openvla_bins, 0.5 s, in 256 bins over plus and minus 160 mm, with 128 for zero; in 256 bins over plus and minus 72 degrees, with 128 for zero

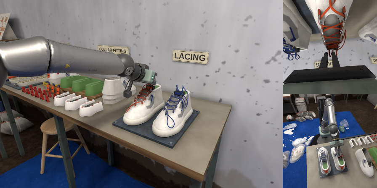R 46 -55 753, 48 18 86, -84 -20 51, 12. Base. Camera 374, 0 -93 -36

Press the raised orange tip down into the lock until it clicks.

116 123 119 127 128 129 29 128 128 128
